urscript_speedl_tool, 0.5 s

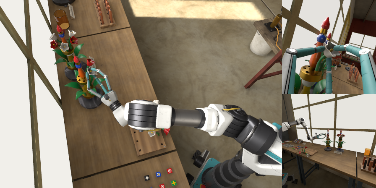R -254 967 672, -61 -29 74, 72 20 66, 26, tips 0 -18 199, 17 11 199, -17 10 199. Base. Camera 1289, 1 87 49, 100 -1 0

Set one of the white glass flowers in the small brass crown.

speedl(in_tool([-0.008, 0.025, 0.018, 0.47, -0.09, 0.13]), a=5)
rq_move(239)
set_thumb([0.000, 0.000, 0.000])
set_index([0.000, -0.001, -0.002])
set_middle([0.000, 0.002, -0.002])
set_base([0.000, 0.000, 0.000])
